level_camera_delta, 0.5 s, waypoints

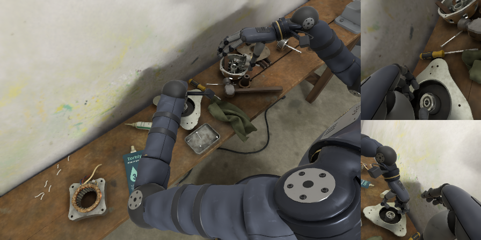R 163 577 581, -46 87 -19, -89 -45 10, 96, tips 15 -12 123, 21 106 124, 4 106 125, -13 107 122, -28 104 102. L -16 738 534, 0 100 1, -4 1 -100, 22, tips 16 -21 106, 17 -73 107, 6 -44 74, -10 -40 66, -21 -39 60. Base. Camera 783, -3 85 53, 100 3 0

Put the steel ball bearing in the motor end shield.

R500500500 L500508500500500500501t500500500i500500500m500500500l500500500 B500500500
